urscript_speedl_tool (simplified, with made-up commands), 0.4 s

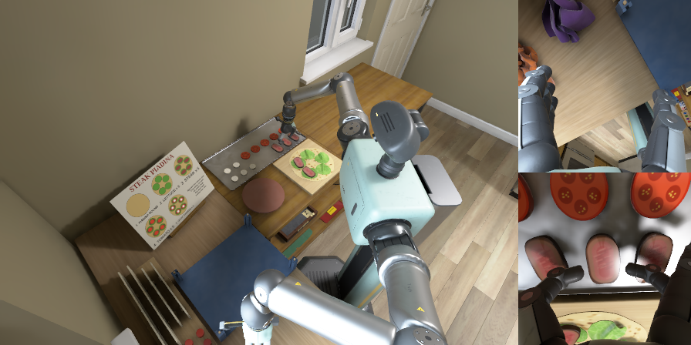R 173 1193 1254, 1 100 2, 69 -2 72, 50, tips 0 -35 130, 23 100 131, 0 33 131, -23 95 135. L 3 921 175, 0 100 0, -3 0 100, 126, tips 0 76 145, 23 -74 147, 0 -74 147, -23 -74 147. Base. Camera 1216, 1 77 64, 100 -1 0

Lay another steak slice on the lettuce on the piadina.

right: speedl(in_tool([-0.004, -0.002, 0.051, 0.00, 0.00, 0.00]), a=5)
right: rq_move(154)
right: set_thumb([0.000, 0.000, 0.000])
right: set_index([0.000, 0.000, 0.000])
right: set_middle([0.000, 0.000, 0.000])
right: set_ring([0.000, 0.000, 0.000])
left: speedl(in_tool([0.000, 0.000, 0.000, 0.00, 0.00, 0.00]), a=5)
left: rq_move(0)
left: set_thumb([0.000, 0.000, 0.000])
left: set_index([0.000, 0.000, 0.000])
left: set_middle([0.000, 0.000, 0.000])
left: set_ring([0.000, 0.000, 0.000])
set_base([0.000, 0.000, 0.000])
